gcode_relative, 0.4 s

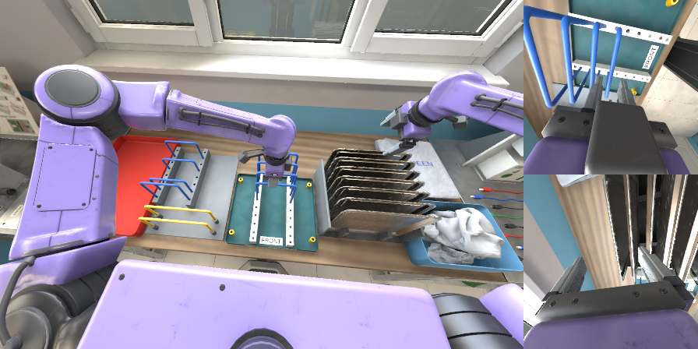R 553 -369 1114, 31 0 -95, -95 1 -31, 94. L 416 -8 1030, 1 0 -100, -100 1 -1, 30. Base. Head 5 58. Camera 119 5 1531, 53 5 -85, 9 -100 0

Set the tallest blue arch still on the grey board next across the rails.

T2 G91 G1 X-5.5 Y90.3 Z4.4
